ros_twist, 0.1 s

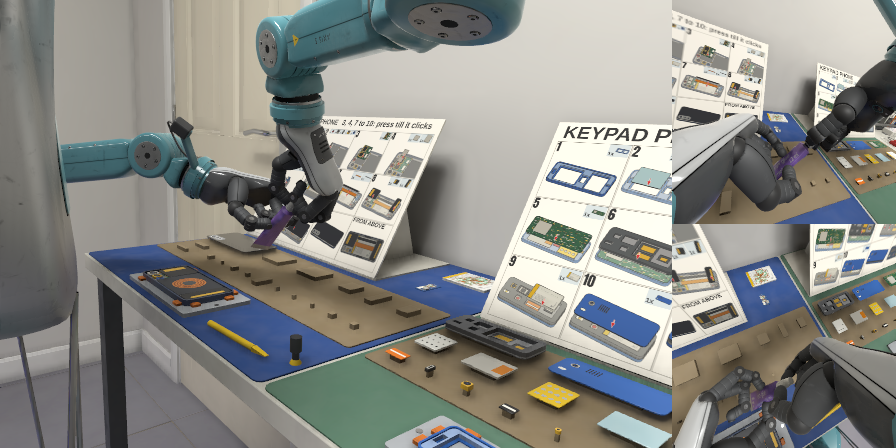R 429 13 129, -9 67 -74, 46 -63 -63, 0, tips 19 35 106, 18 56 108, 6 44 65. L 430 34 101, 1 -84 -54, -100 -1 0, 8, tips 18 -30 107, 19 -61 108, 6 -45 63. Base. Camera 33 -585 252, 62 77 -19, 78 -62 4

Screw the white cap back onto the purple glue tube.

right_twist: {linear: {x: 0.010, y: 0.001, z: -0.002}, angular: {x: 0.17, y: -1.17, z: 1.27}}
right_gripper: {position: 0.000}
right_thumb: {thumb_x: 0.000, thumb_y: 0.000, thumb_z: 0.000}
right_index: {index_x: 0.000, index_y: 0.000, index_z: 0.000}
right_middle: {middle_x: 0.000, middle_y: 0.000, middle_z: 0.000}
left_twist: {linear: {x: 0.000, y: 0.000, z: 0.000}, angular: {x: 0.00, y: 0.00, z: 0.00}}
left_gripper: {position: 0.000}
left_thumb: {thumb_x: 0.000, thumb_y: 0.000, thumb_z: 0.000}
left_index: {index_x: 0.000, index_y: 0.000, index_z: 0.000}
left_middle: {middle_x: 0.000, middle_y: 0.000, middle_z: 0.000}
cmd_vel: {linear: {x: 0.000, y: 0.000}, angular: {z: 0.00}}
